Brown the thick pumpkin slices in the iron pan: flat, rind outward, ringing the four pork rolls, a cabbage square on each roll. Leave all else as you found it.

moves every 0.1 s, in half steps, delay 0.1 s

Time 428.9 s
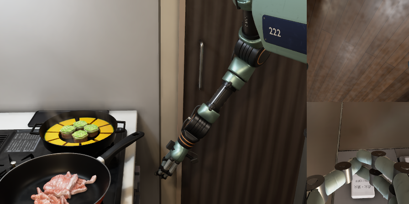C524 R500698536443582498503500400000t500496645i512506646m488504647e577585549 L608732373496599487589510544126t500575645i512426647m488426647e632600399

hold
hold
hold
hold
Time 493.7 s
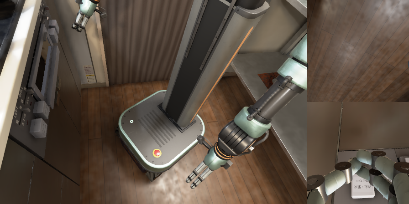C555 R430621426444582487522500403000t500496645i512506646m488504647e504508454 L568655288498599486579510561126t500575645i512426647m488426647e587523318

hold
hold
hold
hold
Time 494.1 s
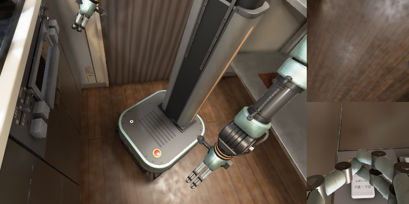C555 R430621426444582487522500403000t500496645i512506646m488504647e504508454 L568655288498599486579510561126t500575645i512426647m488426647e587523318

hold
hold
hold
hold
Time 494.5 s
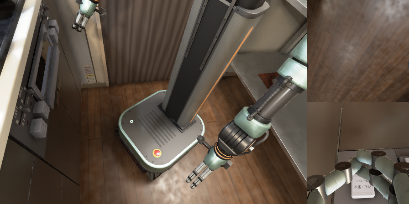C555 R430621426444582487522500403000t500496645i512506646m488504647e504508454 L568655288498599486579510561126t500575645i512426647m488426647e587523318

hold
hold
hold
hold
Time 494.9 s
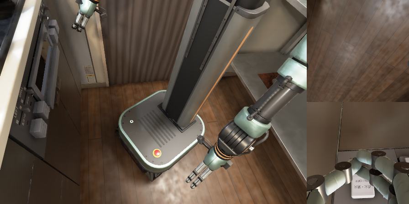C555 R430621426444582487522500403000t500496645i512506646m488504647e504508454 L568655288498599486579510561126t500575645i512426647m488426647e587523318

hold
hold
hold
hold
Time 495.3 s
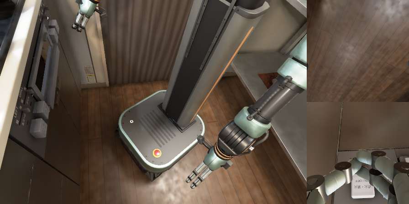C555 R430621426444582487522500403000t500496645i512506646m488504647e504508454 L568655288498599486579510561126t500575645i512426647m488426647e587523318

hold
hold
hold
hold
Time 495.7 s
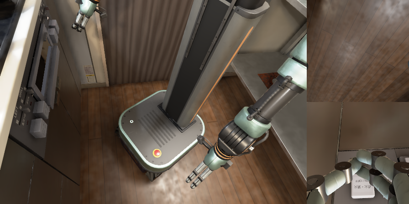C555 R430621426444582487522500403000t500496645i512506646m488504647e504508454 L568655288498599486579510561126t500575645i512426647m488426647e587523318

hold
hold
hold
hold
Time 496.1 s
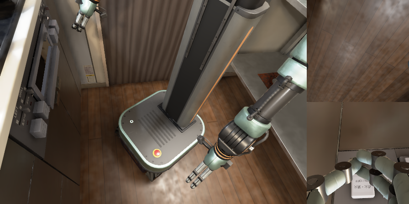C555 R430621426444582487522500403000t500496645i512506646m488504647e504508454 L568655288498599486579510561126t500575645i512426647m488426647e587523318

hold
hold
hold
hold
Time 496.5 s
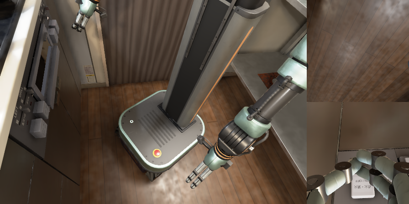C555 R430621426444582487522500403000t500496645i512506646m488504647e504508454 L568655288498599486579510561126t500575645i512426647m488426647e587523318

hold
hold
hold
hold
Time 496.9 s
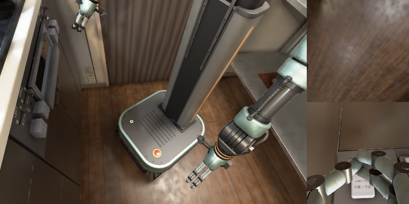C555 R430621426444582487522500403000t500496645i512506646m488504647e504508454 L568655288498599486579510561126t500575645i512426647m488426647e587523318

hold
hold
hold
hold
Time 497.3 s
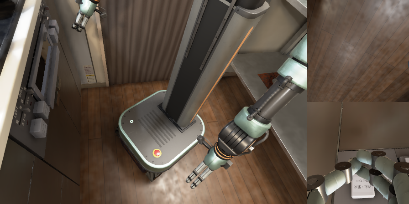C555 R430621426444582487522500403000t500496645i512506646m488504647e504508454 L568655288498599486579510561126t500575645i512426647m488426647e587523318

hold
hold
hold
hold
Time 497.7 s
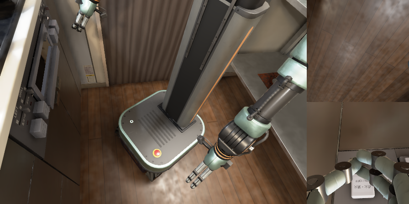C555 R430621426444582487522500403000t500496645i512506646m488504647e504508454 L568655288498599486579510561126t500575645i512426647m488426647e587523318

hold
hold
hold
hold
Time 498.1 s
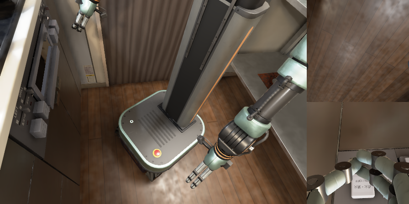C555 R430621426444582487522500403000t500496645i512506646m488504647e504508454 L568655288498599486579510561126t500575645i512426647m488426647e587523318

hold
hold
hold
hold
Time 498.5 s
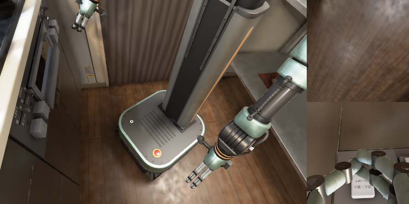C555 R430621426444582487522500403000t500496645i512506646m488504647e504508454 L568655288498599486579510561126t500575645i512426647m488426647e587523318

hold
hold
hold
hold
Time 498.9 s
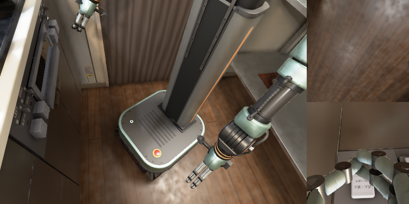C555 R430621426444582487522500403000t500496645i512506646m488504647e504508454 L568655288498599486579510561126t500575645i512426647m488426647e587523318

hold
hold
hold
hold
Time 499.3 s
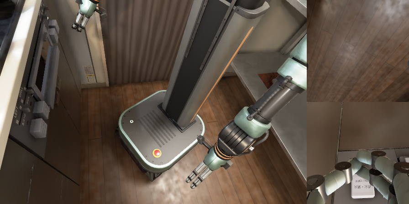C555 R430621426444582487522500403000t500496645i512506646m488504647e504508454 L568655288498599486579510561126t500575645i512426647m488426647e587523318

hold
hold
hold
hold
